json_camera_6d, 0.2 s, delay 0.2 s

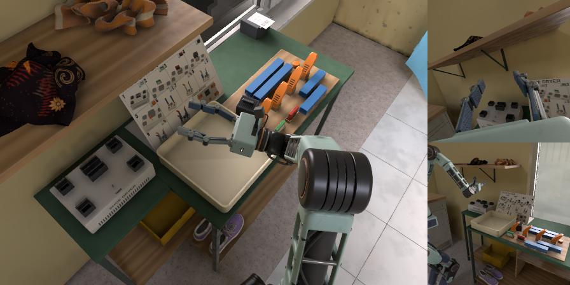R -61 -64 847, -96 -29 6, 28 -80 53, 78. Base. Camera 1095, 0 -54 -84
{"arm": {"position": [-0.061, -0.064, 0.847], "rotation": [0.099, -0.520, -0.848, 0.276, -0.805, 0.525], "gripper": 0.078}, "base": [0.000, 0.000, 0.000]}

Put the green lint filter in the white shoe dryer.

{"arm": {"position": [-0.062, -0.063, 0.847], "rotation": [0.099, -0.520, -0.849, 0.276, -0.805, 0.525], "gripper": 0.078}, "base": [-0.007, -0.056, 0.054]}
